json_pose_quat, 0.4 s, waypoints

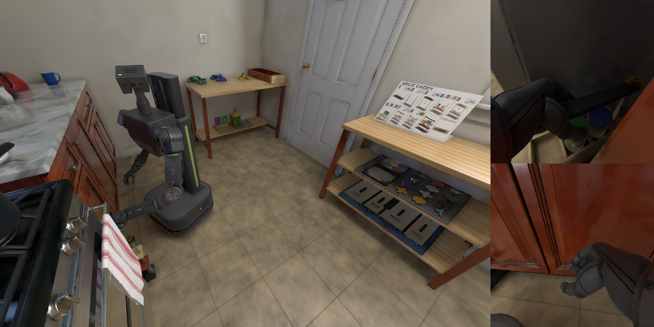R 189 -311 341, 40 58 -71, 82 -57 0, 24, tips 13 21 104, 18 58 106, 3 58 105, -11 58 103, -23 60 91. L 578 150 386, 57 -35 -74, -51 -86 1, 50, tips 13 -8 104, 17 -71 105, 3 -70 105, -11 -71 102, -24 -75 92. Base. Camera 561 1004 1319, -67 -44 -60, -55 83 1
{"right": {"position": [0.189, -0.311, 0.341], "rotation": [0.175, -0.821, -0.427, -0.338], "gripper": 0.024, "thumb": [0.013, 0.021, 0.104], "index": [0.018, 0.058, 0.106], "middle": [0.003, 0.058, 0.105], "ring": [-0.011, 0.058, 0.103], "little": [-0.023, 0.060, 0.091]}, "left": {"position": [0.578, 0.150, 0.386], "rotation": [0.099, 0.901, -0.244, 0.345], "gripper": 0.050, "thumb": [0.013, -0.008, 0.104], "index": [0.017, -0.071, 0.105], "middle": [0.003, -0.070, 0.105], "ring": [-0.011, -0.071, 0.102], "little": [-0.024, -0.075, 0.092]}, "base": [0.000, 0.000, 0.000]}

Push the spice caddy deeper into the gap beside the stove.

{"left": {"position": [0.577, 0.153, 0.389], "gripper": 0.048, "thumb": [0.013, -0.010, 0.104], "index": [0.017, -0.068, 0.105], "middle": [0.003, -0.068, 0.105], "ring": [-0.011, -0.069, 0.102], "little": [-0.023, -0.073, 0.092]}}
